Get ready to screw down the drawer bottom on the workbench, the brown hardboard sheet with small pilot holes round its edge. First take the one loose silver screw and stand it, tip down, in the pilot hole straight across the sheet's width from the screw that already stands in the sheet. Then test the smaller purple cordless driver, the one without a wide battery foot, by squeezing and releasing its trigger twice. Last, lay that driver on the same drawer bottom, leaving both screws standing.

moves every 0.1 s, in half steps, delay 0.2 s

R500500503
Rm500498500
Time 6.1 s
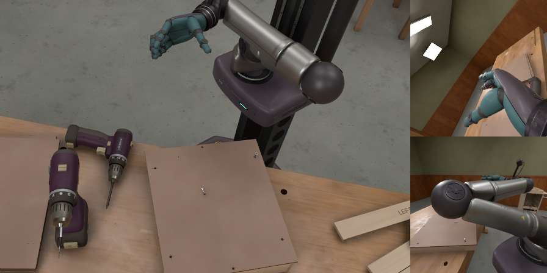C552 R506673451507496400400499493096t515488623i521606624m504606625r487607622l472604602e589681440

Ri498500500m500481499r500489501l500498501
Ri496500500m500456485r500458494l502476507
Ri495500500m502446462r502437467l506446496
Rm502460457r503451448l507440468
Ri498500500m502483470l505463455
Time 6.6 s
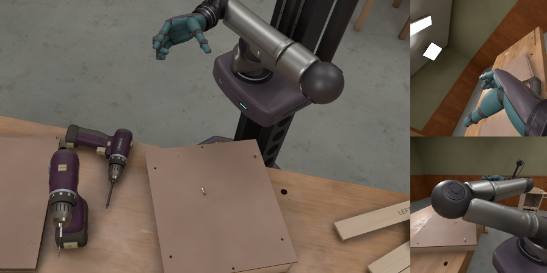C552 R506673451507496400400499493085t515488623i518605624m504571617r487575620l473588608e589681440

Rl501490466
Rm500499494l500500486
R500498503t500501500i500499500m500500495r500500495l500501494
R499494493501492510500t500512501i500489501e501476513
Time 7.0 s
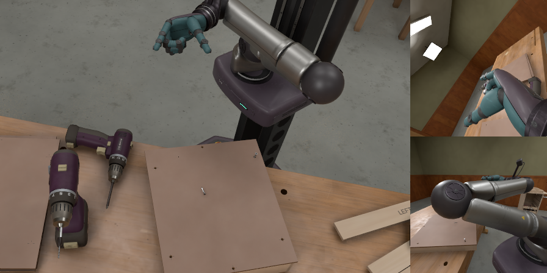C552 R506673451507496400400499493071t515488623i515605624m506543578r490540571l478538564e589681440

R497490479503480527500t500515501i500487501e497438532
R496488463506468543500t500513499i500485495e486406553
R497490452507460553500t500511493i500486487e474390567
R500496446508454554500t501513484i501487483e461390570
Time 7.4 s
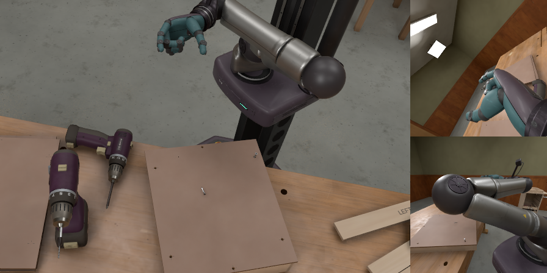C552 R506673449513498401401491487052t515501624i515593625m506543574r490540566l479539560e589678442

R503502444510452556500t501510485i501490489e448398571
R506510444511450554500t501510489i501490495e440410568
R507516445510448553500t501511496i501490499e433424563
R510522445511446552500t501512499i501488500e429438556
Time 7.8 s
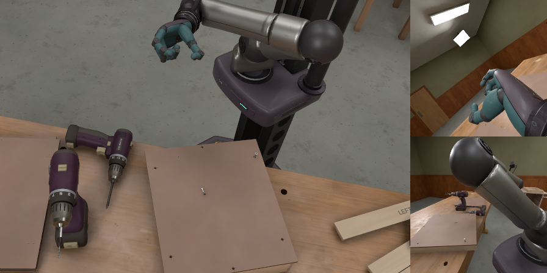C552 R506673440536510407414466463029t517516609i516575608m506543574r490540566l479539560e584661452

R513526448513444550500t501509500i501495500e429450550
R514530450512444549500i500495500e431456549
R514534453512442546500t500504500i500497500e431464546
R517538456513442545500t499496499i501496499l500500499e431472540
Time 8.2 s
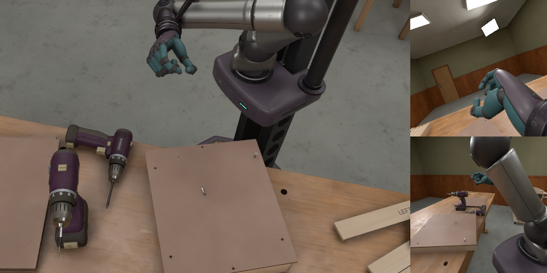C552 R509677431557528422441448438010t518528607i518564608m506543574r490540566l479539560e573650462

R516540458512440543500t500505496i502489495m500500498r500500498l500500498e433480533
R519542459512438540500t500501499i500498499m500500501r500501500l501500500e435488523
R518544460512438540500t501508497i501494497m500500499r500501498l501500499e435496515
R518546460512436537500t500500502i499506503m500501502r500500501l500500501e437502508
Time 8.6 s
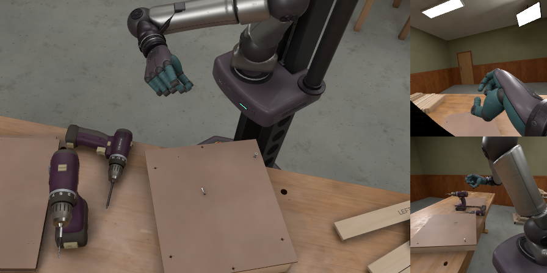C552 R512684425569548446477443421003t517531605i519556605m506543573r490540565l478539559e562645468

R519548461511436536500i499505502e440508502
R520550463509434534500e441514497
R520552463508434533500e442518493
R522554464507434532500e443524487
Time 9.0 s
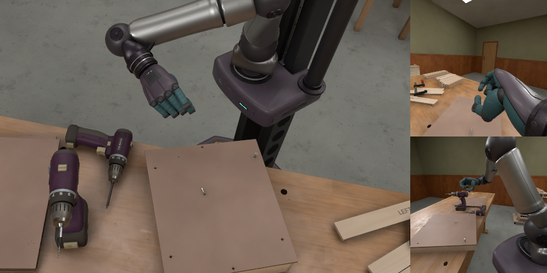C552 R515693419572565475517448416004t518533606i518561607m506544574r490540566l479539559e552645470

R523556466507432529500e444526486
R524558467506432527500e444532483
R524558467503430527500e444534480
R524560470500430527500e446538479
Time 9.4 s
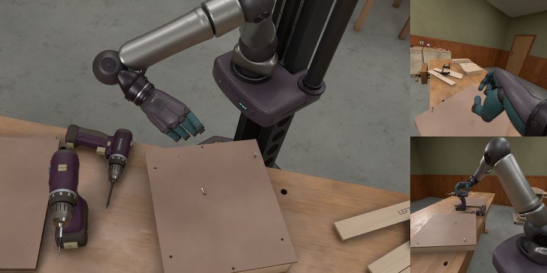C552 R518701414565576500550456425005t517532606i518562608m506544575r490540566l478539560e543648468

R524560473499430525500e447540477
R524562476494430524500e452544476
R524560476493430522500e456544475
R524562479490430522500e465544473
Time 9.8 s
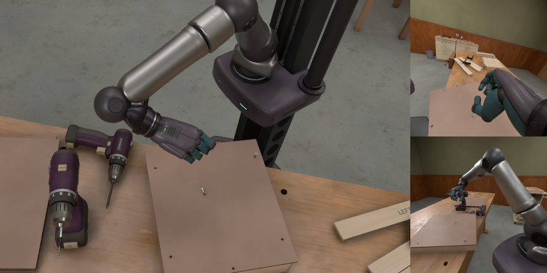C552 R521713410546585526583468454005t517532606i518562608m506544575r490540566l478539560e535654465

R522562480487430522500e476542470
R522564483485432522500e489538470
R522564486482432522500e506530468
R522564488479432522500
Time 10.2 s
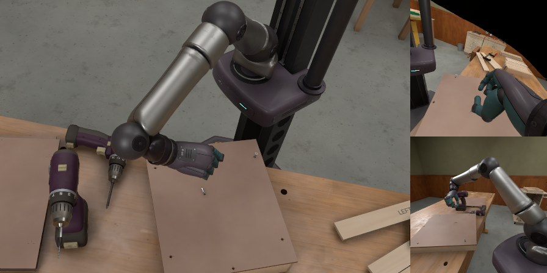C552 R524723406524591535597478491005t517532606i518562608m506544575r490540566l478539560e529660461

R522564491475432520500
R517566492474438518500
R516568494477448516500
R513564496481462512500
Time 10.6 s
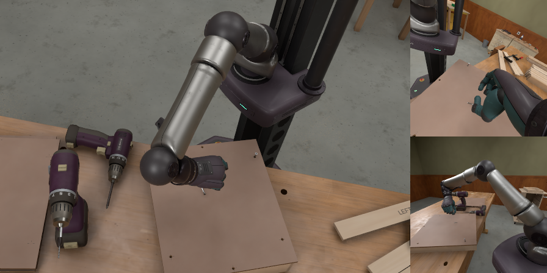C552 R526732404504595530596489524005t517532606i518562608m506544575r490540566l478539560e531664456

R509560498
R506544500
R503528500
hold
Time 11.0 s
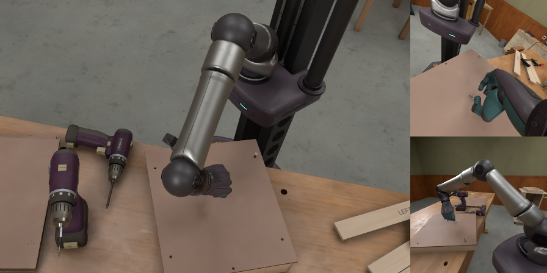C552 R528744402491598519588499548005t517532606i518562608m506544575r490540566l478539560e534663455

hold
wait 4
R500496506
hold
hold
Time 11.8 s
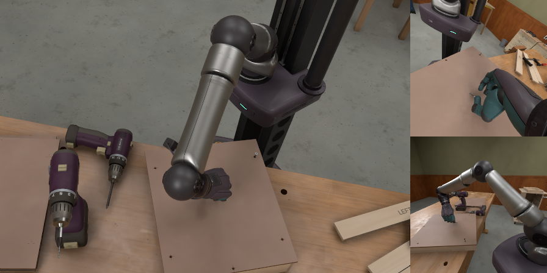C552 R528747402490598518588500548005t517532606i518562608m506544575r490540566l478539560e534664454

hold
R501498504
R501500504
R501506504
R500510506
R500514506
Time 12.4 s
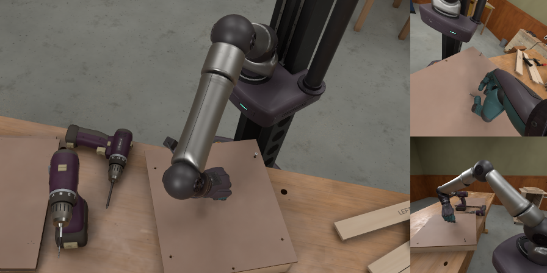C552 R528746402490598518588500548005t517532606i518562608m506544575r490540566l478539560e534664454

R500514506
R501514504
R501514504
R500512503
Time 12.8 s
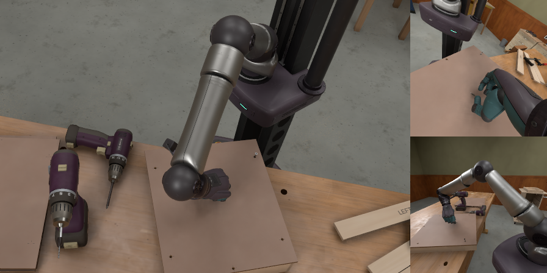C552 R528748403490598518588500548005t517532606i518562608m506544575r490540566l478539560e534664454

R500510503
R500506503
R501506504
hold
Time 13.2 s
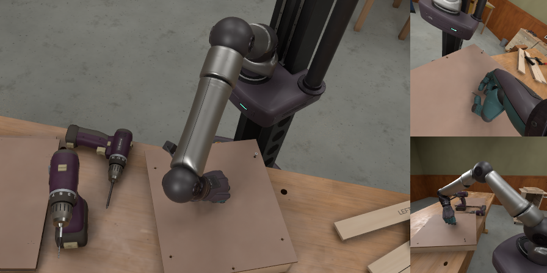C552 R528751403490598518588500548005t517532606i518562608m506544575r490540566l478539560e534665454

R501504501
R501504501
R501504501
R500504503
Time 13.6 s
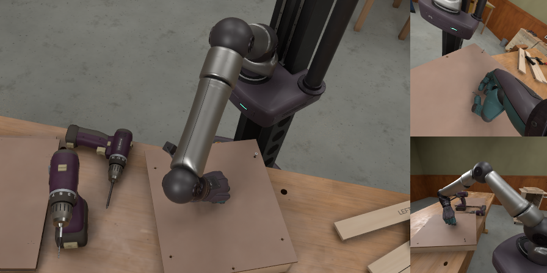C552 R528752403490598518588500548005t517532606i518562608m506544575r490540566l478539560e534665453

R500504503
R500504503
R500504503
R500498503
